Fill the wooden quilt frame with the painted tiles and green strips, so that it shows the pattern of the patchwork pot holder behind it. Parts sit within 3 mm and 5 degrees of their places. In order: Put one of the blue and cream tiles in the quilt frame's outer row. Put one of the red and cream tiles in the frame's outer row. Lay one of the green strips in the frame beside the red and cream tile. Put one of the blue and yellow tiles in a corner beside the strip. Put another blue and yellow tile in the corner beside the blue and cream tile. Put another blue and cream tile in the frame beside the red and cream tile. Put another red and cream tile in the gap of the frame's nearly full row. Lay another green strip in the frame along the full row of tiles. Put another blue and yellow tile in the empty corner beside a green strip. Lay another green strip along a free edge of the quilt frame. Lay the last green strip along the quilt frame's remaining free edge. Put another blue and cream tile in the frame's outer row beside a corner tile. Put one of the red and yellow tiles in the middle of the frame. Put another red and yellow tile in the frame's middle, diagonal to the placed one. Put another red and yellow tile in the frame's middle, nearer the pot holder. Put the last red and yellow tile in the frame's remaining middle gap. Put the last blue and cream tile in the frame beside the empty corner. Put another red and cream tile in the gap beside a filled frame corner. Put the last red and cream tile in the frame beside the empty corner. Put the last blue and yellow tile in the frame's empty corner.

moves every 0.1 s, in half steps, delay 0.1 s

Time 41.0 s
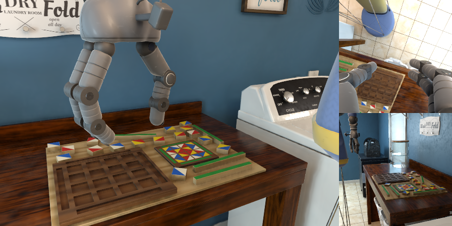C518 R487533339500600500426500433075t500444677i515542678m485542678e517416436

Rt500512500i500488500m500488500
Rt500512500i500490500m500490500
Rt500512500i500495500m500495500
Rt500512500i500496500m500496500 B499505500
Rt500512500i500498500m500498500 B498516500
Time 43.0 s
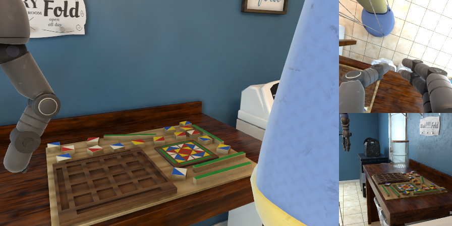C518 R458533306500600500426500433027t500474676i515524678m485524678e487416403

R503504506500502500500e509492511
R512508519500504500500e515480516
R522516541500510500500e524474527
R530526562500514500500e531490550
R538536578500518500500e536516573
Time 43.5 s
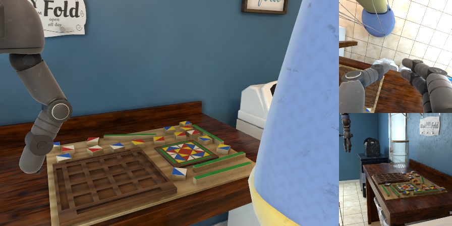C518 R459536309500600501424500436027t500474676i515524678m485524678e490412405

R541542586500520500500e541530586
R542544590500520500500e545532584
R542542590500520500500e551534587
R542542587500520500500e554534584
R542544587501520499500e555532580
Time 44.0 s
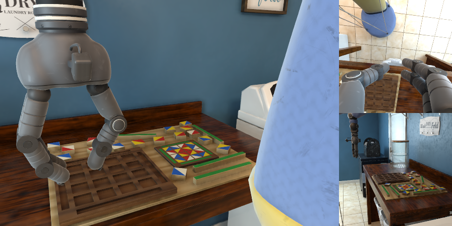C518 R471548334500600500413500451027t500474676i515524678m485524678e501418425

R541544586501520499500e559530578
R540542587501520499500
R540542590503520500500
R541544589503520500500
R541544586500520500500e577532570
